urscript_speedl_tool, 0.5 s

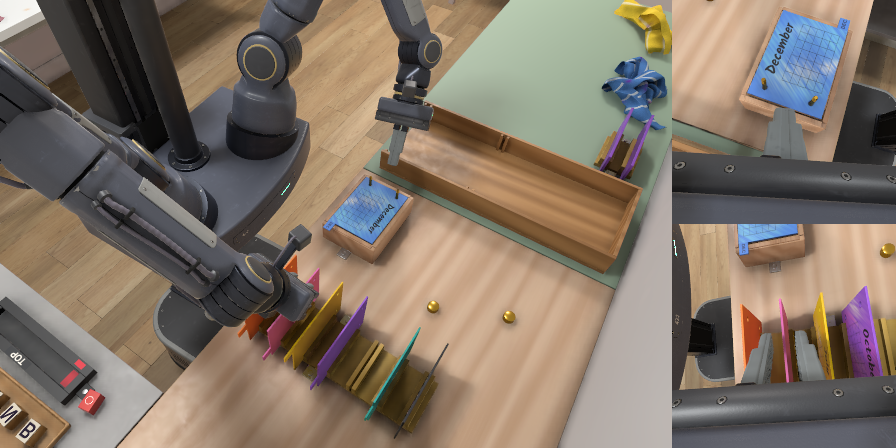R -60 699 401, 26 82 51, 81 9 -58, 22. L 124 739 728, -21 77 -61, -95 0 32, 0. Base. Camera 849, 0 80 60, 100 0 0

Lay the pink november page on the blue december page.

speedl(in_tool([-0.039, -0.005, -0.008, -0.05, 0.01, -0.06]), a=5) # right
rq_move(203) # right
speedl(in_tool([0.000, 0.000, 0.001, 0.00, 0.00, 0.00]), a=5) # left
rq_move(254) # left
set_base([0.000, 0.000, 0.000])
